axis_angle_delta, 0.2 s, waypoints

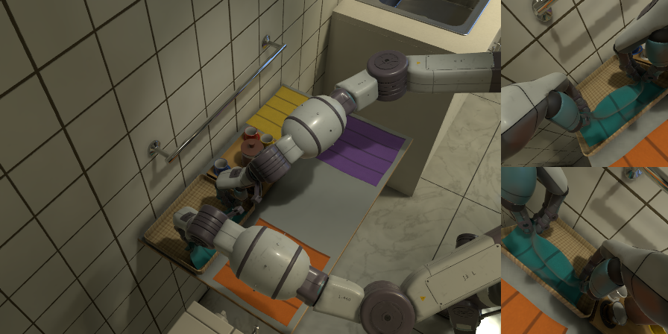R 884 226 55, 0 -1 -100, 100 -5 0, 0, tips 22 50 151, 29 70 154, 6 70 153. L 933 395 79, 0 0 -100, -91 42 0, 0, tips 22 -48 152, 29 -68 155, 6 -65 153. Base. Camera 507 987 1278, 24 -58 -78, -94 -35 -2

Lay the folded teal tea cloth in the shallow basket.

right position: 1.0 -0.3 -0.4; rotation: 0.78 0.62 -0.01 0.5; thumb: 0.0 0.8 -0.3; index: 0.0 -0.6 -0.2; middle: 0.0 -0.1 -0.1
left position: 0.7 -0.1 -0.4; rotation: 0.49 -0.28 -0.83 0.8; thumb: 0.1 -1.2 -0.4; index: -0.1 1.0 -0.3; middle: 0.0 0.1 -0.1
base: 0.0 0.0 0.0
